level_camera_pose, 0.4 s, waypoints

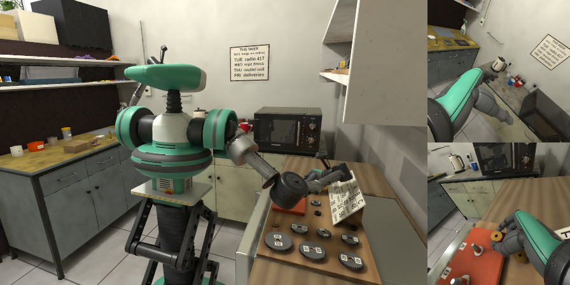R 400 513 1008, -67 69 27, 37 -1 93, 13, tips 16 28 124, 15 67 125, 7 45 63, -10 42 56, -22 41 51. L -191 10 1410, 79 41 46, 52 -4 -85, 96, tips 15 12 123, 21 -106 124, 4 -106 125, -13 -107 122, -28 -104 102. Base. Camera 1409, -1 28 96, 100 3 0
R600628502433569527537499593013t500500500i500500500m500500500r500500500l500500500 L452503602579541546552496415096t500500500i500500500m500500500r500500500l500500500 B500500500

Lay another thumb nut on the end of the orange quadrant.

R600628502433569527537499593017t500497500i500503500r500500501 L452503603
